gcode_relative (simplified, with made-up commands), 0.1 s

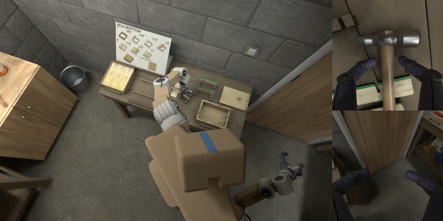R 519 -211 333, 81 12 -57, 14 -99 0, 60, tips 0 -39 138, 0 38 139. L 303 501 22, 4 -8 -100, -89 -45 0, 39, tips 0 28 146, 0 -28 147. Base. Camera -95 62 1385, 15 28 -95, 87 -49 -1

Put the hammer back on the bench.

T2 G91 G1 X0.0 Y0.0 Z0.0 A0.0 B0.0 C0.0 S28.7
T2 M100 (thumb) 0.0 -3.0 0.0
T2 M100 (index) 0.0 3.1 0.0
